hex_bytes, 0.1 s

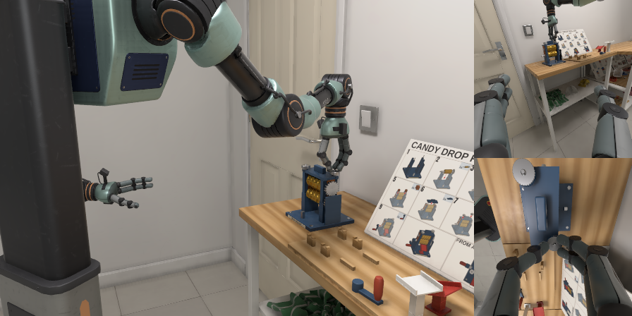R 283 305 1164, 1 100 1, 91 -1 42, 11, tips 0 -15 145, 12 14 147, -12 14 147. L -316 408 1245, 100 2 -9, -10 19 -98, 126, tips 0 75 145, 12 -74 147, -12 -74 147. Base. Camera 1339, 0 23 97, 100 2 0

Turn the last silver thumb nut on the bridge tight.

8098037FF8077F8A8DE77800800800800800800800800800800800800800800800000800800800800800800800800800800800800
